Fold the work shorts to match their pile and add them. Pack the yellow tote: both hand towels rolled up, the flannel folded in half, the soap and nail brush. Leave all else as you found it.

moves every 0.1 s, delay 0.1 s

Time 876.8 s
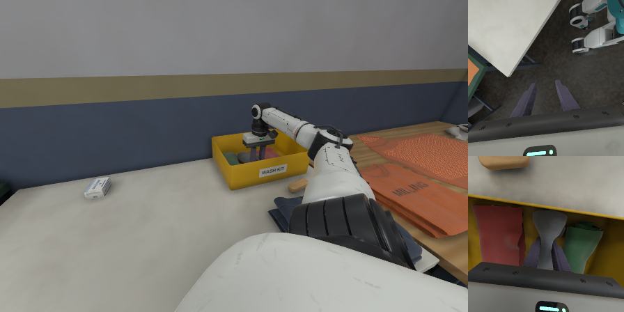C528 R527610419499600504406500467026e562550350 L399563186490598515590515459051e424538116 E434529

R501504500
R501501500500501500520
hold
R500500500500500500510
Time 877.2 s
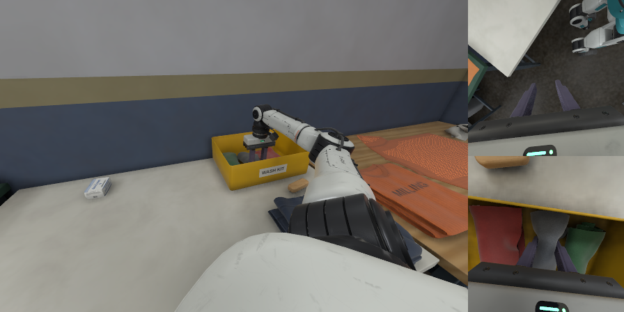C528 R527612419498600505405500468046e562551349 L399563186490598515590515460051e424538116 E434529

R500500500
R500499500500500500510
hold
R499499500500500500510
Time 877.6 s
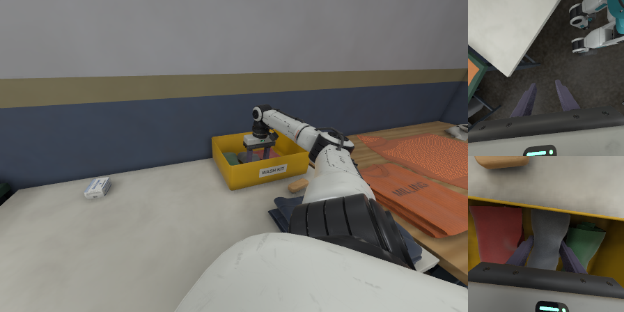C528 R527612419498600505405500468066e562551349 L399563186490598515590515460051e424538116 E434529

hold
R500500501500501500510
hold
R500498500
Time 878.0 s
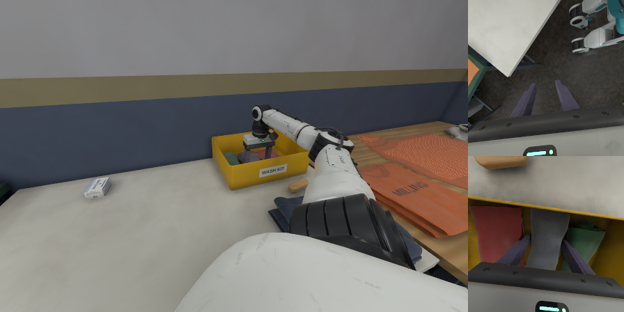C528 R527611419498600505405500468086e562551350 L399563186490598515590515460051e424538116 E434529

R500490499501500500500
R500481500502501501500
R500476500502501501500
R500476500502501500505
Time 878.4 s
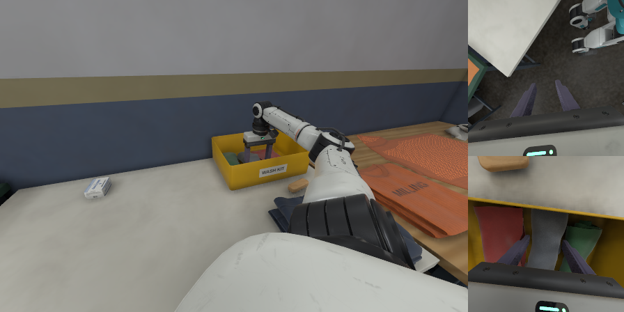C528 R527607419498600506405500469086e563552349 L399563186490598515590515460051e424538116 E434529

R500477499502501500500
R500476500502501501500
R500475501503505502500
R501474501505510503492
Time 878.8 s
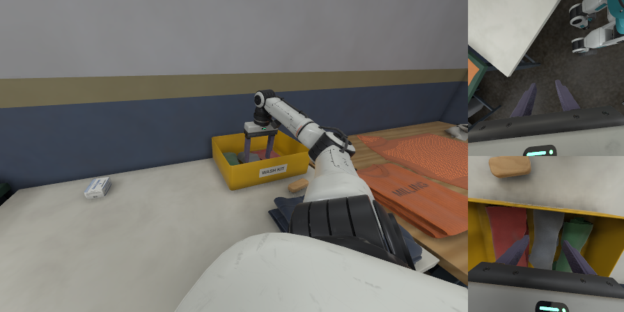C528 R527596419497599510404500471091e563552349 L399563186490598515590515460051e424538116 E434529

R502474500505512504500
R501474501505512504489
R500474501505512503500
R501476501505512503500
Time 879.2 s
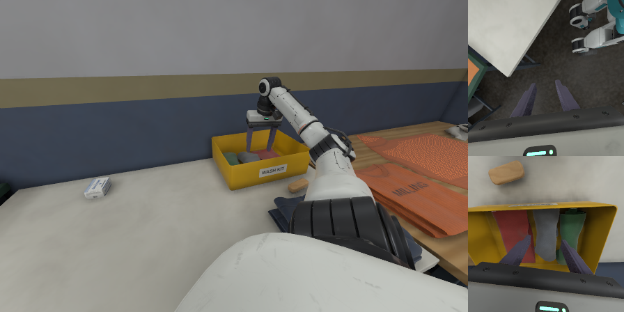C528 R527585420493598518401496487080e563553349 L399563186490598515590515459051e424538116 E434529

R501485501503507502500
R501495500
R500500500500500500500
hold
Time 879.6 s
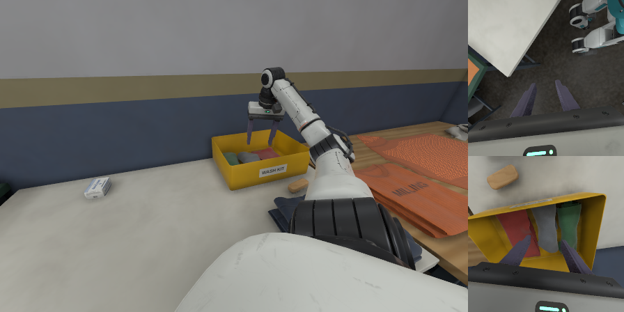C528 R528578420493597524400493497080e563553349 L399563186490598515590515459051e424538116 E434529

R501500499500501500497
R508500493500507502500e507506496
R516500486499513504505
R520501483499515504500e512515491
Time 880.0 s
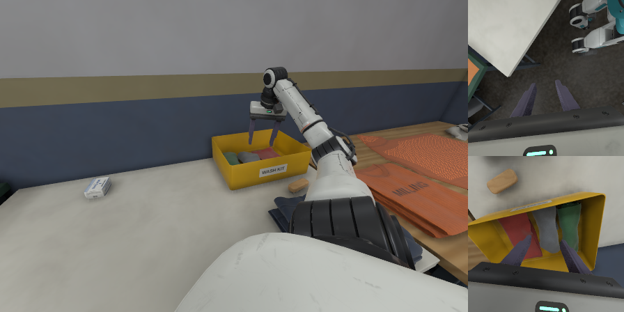C528 R530578418493597524400491505075e564554348 L399563186491598515590515459051e424537116 E434529

R520501484499515504497e517509488
R520501483499516504500e521504486
R520500483498516504500e521500486
R520499483498516504500e520501485
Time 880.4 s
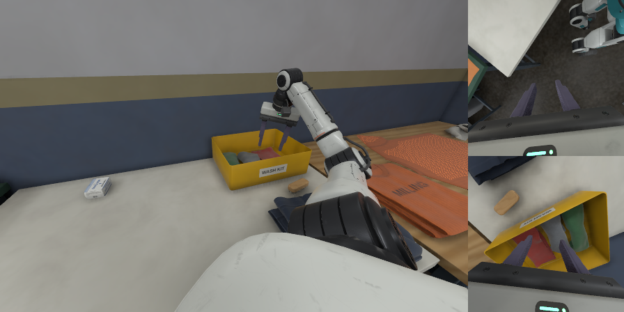C528 R539578410492596526405485528072e572560343 L399563187490598515590515459051e423538116 E434529

R520500483499516504495e520501484
R520500483499515504500e520501483
R520500484499515504500e518502483
R520500484499516504500e516501484
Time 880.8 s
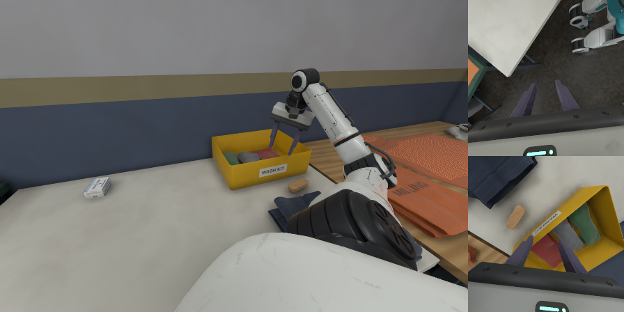C528 R548578403492596526416479549067e581560335 L399563186491598515590515460051e423538116 E434529

R520502484498516504500e516500483
R517509485495513502500e512501486
R514518487493511500497e508502490
R512522488492510499500e506500493
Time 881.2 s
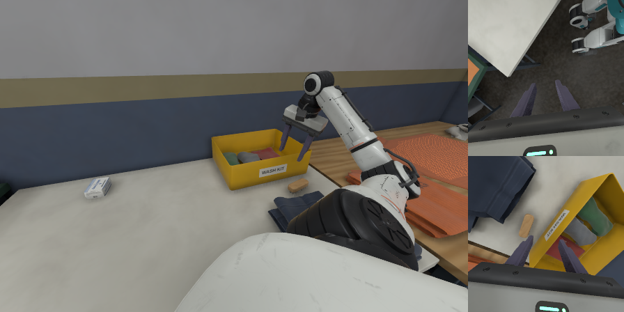C528 R555580396493597524429479568067e587561328 L399563187490598515590515460051e423538116 E434529

R512522488491510499500e506499493
R512521488491510499500
R512521488491511499500
R512521488492511499500
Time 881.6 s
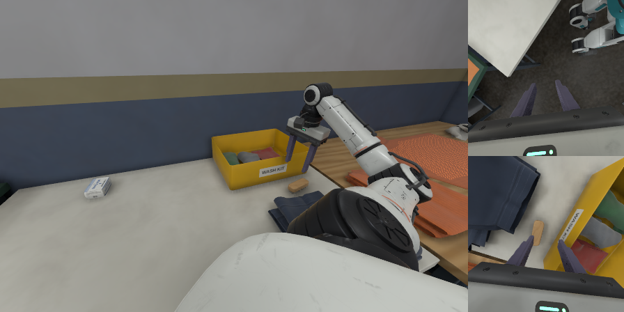C528 R561590391498599512441489580064e590561325 L399563187490598515590515460051e423538116 E434529

R511520488493509499500e504501494
R507512493495505500503
R502504498498502500500
hold
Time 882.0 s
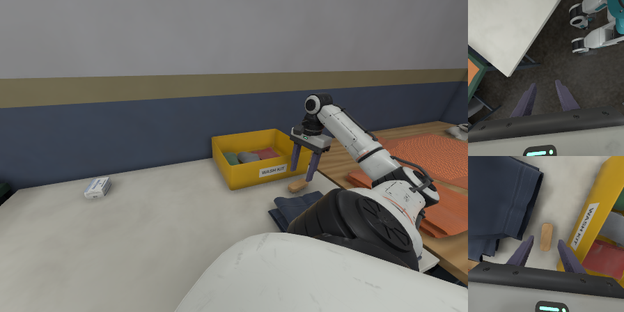C528 R564597387499600503450497587065e591562323 L399563187490598515590515460051e423538116 E434529

R500499500500500500496
hold
R500500500
R499500500500500500506
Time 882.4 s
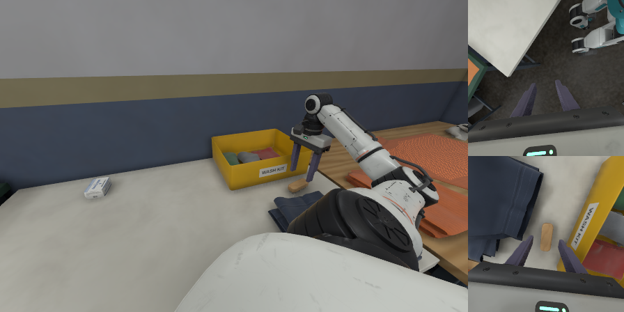C528 R564597387499600503451497587067e591562323 L399563186490598515590515460051e424538116 E434529

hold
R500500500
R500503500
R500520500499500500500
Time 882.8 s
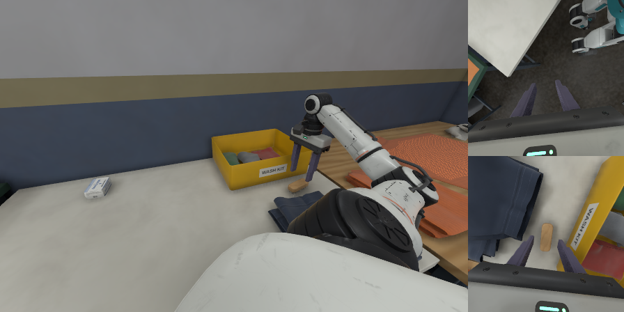C528 R564597387499600503451497587063e591562323 L399563186490598515590515460051e424538116 E434529

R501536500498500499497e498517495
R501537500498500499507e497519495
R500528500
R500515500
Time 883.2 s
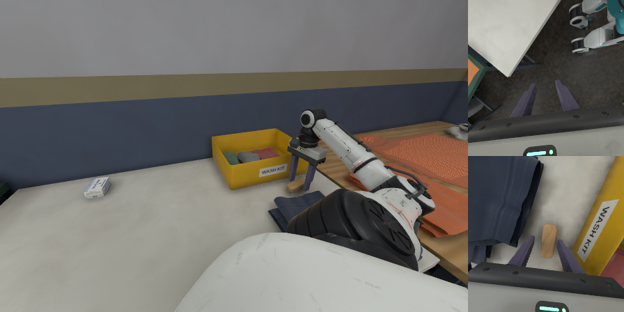C528 R564610387500600500450500587060e590567321 L399563186491598515590515459051e423538116 E434529

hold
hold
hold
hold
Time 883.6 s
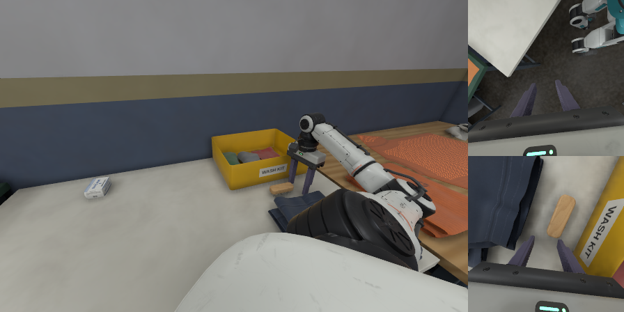C528 R564612387500600500450500587060e590568320 L399563187490598515590515459051e423538116 E434529

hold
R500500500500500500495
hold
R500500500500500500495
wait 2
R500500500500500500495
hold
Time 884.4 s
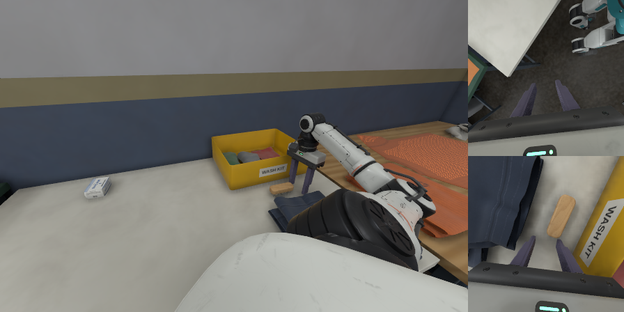C528 R564612387500600500450500587055e590568320 L399563186490598515590515460051e423538116 E434529

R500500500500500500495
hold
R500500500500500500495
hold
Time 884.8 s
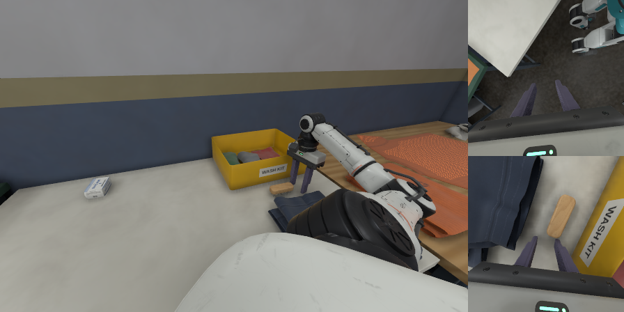C528 R564612387500600500450500587045e590568320 L399563186490598515590515460051e423538116 E434529

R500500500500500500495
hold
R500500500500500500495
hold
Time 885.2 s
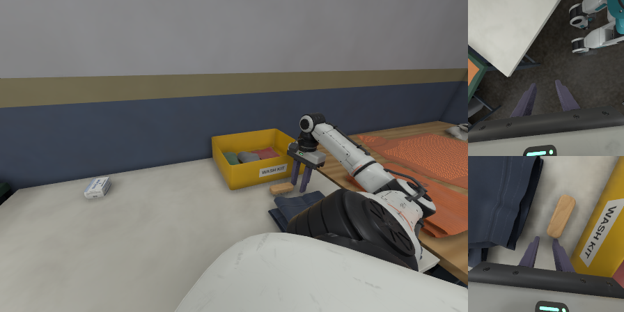C528 R564612387500600500450500587035e590568320 L399563186490598515590515460051e423538116 E434529

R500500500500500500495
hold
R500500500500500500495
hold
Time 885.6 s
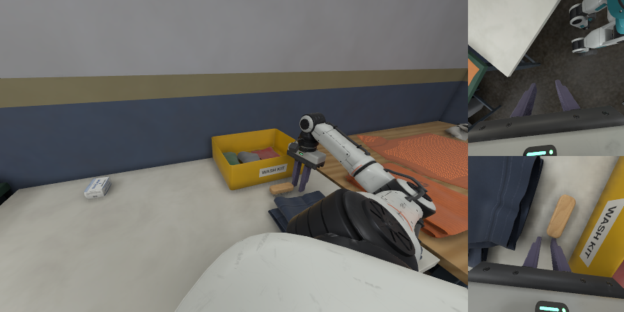C528 R564612387500600500450500587025e590568320 L399563186490598515590515460051e423538116 E434529

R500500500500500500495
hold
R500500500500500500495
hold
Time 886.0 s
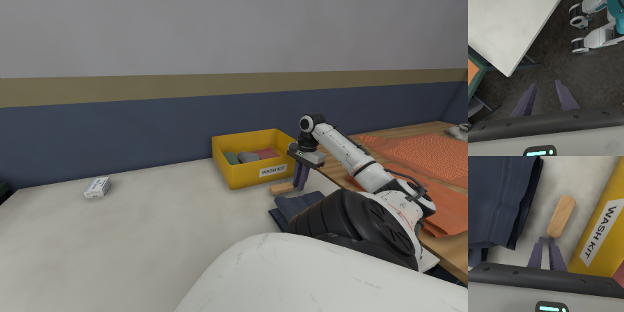C528 R564612387500600500450500587015e590568320 L399563186490598515590515460051e423538116 E434529

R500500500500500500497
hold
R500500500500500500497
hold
